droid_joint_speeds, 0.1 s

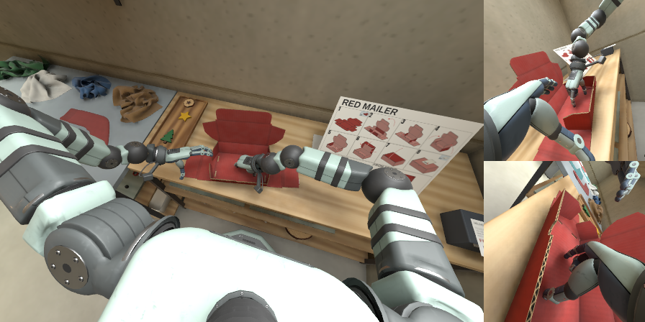R joints 70 14 81 94 37 23 -106, 414 100 793, 12 -2 -99, 22 98 0, 47, tips 11 -1 104, 13 80 105, 5 37 63, -8 34 55. L joints 131 62 -23 116 -43 -30 -85, 330 253 889, -7 -59 -80, -71 59 -38, 81, tips 12 30 89, 18 -109 91, 3 -110 91, -11 -110 89. Torso joints 748. Base. Head 17 62. Camera 111 20 1462, 45 14 -88, 30 -95 0

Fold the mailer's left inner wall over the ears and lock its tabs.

[0.00, 0.00, 0.00, 0.01, 0.00, 0.01, 0.00, 0.60, 0.000, 0.000, 0.000, 0.000, 0.000, 0.000, 0.000, 0.000, 0.000, 0.000, 0.000, 0.000, 0.20, -0.42, -0.17, 0.00, 0.03, 0.08, -0.40, 0.00, 0.000, 0.000, 0.000, 0.000, 0.000, 0.000, 0.000, 0.000, 0.000, 0.000, 0.000, 0.000, 0.000, 0.000, 0.000, 0.00, 0.00, 0.00]
